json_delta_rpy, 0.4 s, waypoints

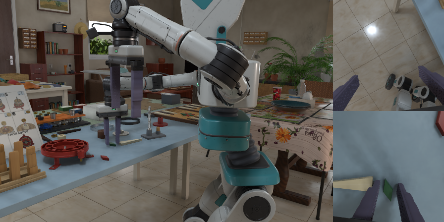R 516 -65 22, 0 0 -100, 84 55 0, 36. L 360 420 271, 0 0 -100, 56 -83 0, 128. Base. Camera 201 1207 427, 6 -98 -20, -100 -6 3

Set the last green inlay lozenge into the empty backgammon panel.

{"right": {"position": {"x": -0.3, "y": 0.3, "z": -3.4}, "grip": 0.10}, "left": {"position": {"x": 0.0, "y": 0.0, "z": -0.1}}}
